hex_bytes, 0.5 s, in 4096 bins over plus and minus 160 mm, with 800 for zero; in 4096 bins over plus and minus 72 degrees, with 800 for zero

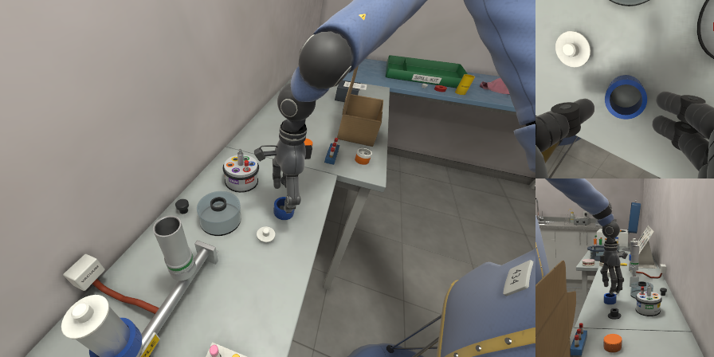R 63 470 483, -1 100 1, -13 -1 99, 67, tips 0 -46 172, 15 44 173, -15 44 174. Camera 545, 2 65 76, 100 -3 0

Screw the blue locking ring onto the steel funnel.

7F180595C8127F57F18F2800800800800800800800800800
